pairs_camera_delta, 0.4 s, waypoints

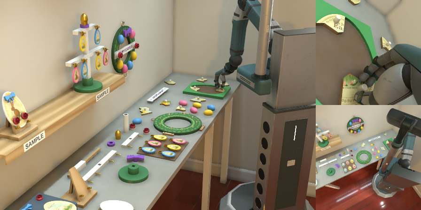R 388 -114 2893, 2 91 42, -52 -35 78, 19, tips 15 30 124, 23 63 125, 7 64 126. Base. Camera 1046, 1 -92 -39

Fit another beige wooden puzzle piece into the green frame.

position x=+0 y=-25 z=-11 thumb thumb_x=+0 thumb_y=+0 thumb_z=+0 index index_x=+1 index_y=+0 index_z=+0 middle middle_x=+0 middle_y=+0 middle_z=+0 | base forward=+0 left=+0 turn_left=+0.0
